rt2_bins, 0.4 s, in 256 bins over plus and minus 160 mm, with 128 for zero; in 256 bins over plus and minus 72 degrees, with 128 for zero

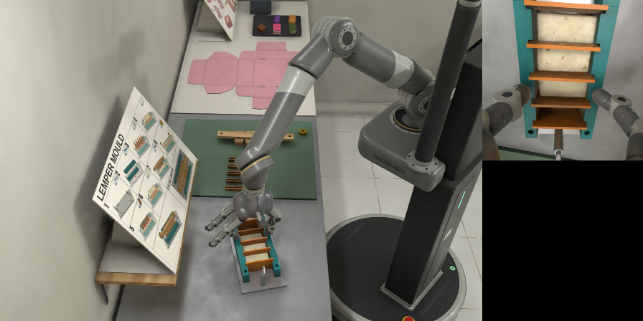R 212 590 70, 2 2 -100, 57 82 2, 77, tips 0 -52 176, 30 122 159, 0 48 178, -30 123 158. Base. Camera -472 1307 1269, 52 -52 -68, -72 -70 -2

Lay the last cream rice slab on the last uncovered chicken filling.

0 128 127 137 128 128 128 127 128 128 128 128 129 127 128 128 128 128 129 126 128 128 128
